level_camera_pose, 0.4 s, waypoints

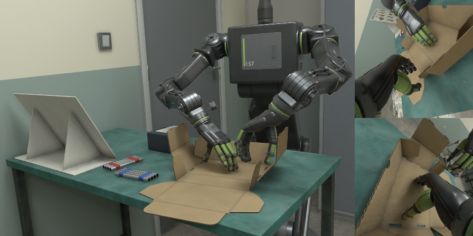R 117 380 1130, -1 100 3, 74 3 -68, 96, tips 15 -13 123, 21 106 124, 4 106 125, -13 107 122, -27 102 104. L 199 307 929, -12 98 -17, 81 0 -58, 40, tips 15 -19 124, 21 -74 125, 4 -75 125, -12 -75 121, -27 -78 110. Base. Camera 399, -1 19 98, 100 6 0
R529595533499600503574503432096t500500500i500500500m500500500r500500500l500500500 L550577482488598483581500442040t500500500i500500500m500500500r500500500l500500500 B500500500

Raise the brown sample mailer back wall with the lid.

R529595533499600504574503432096i500499500m500501500r500499500l499503498 L550578482488598483581500441040
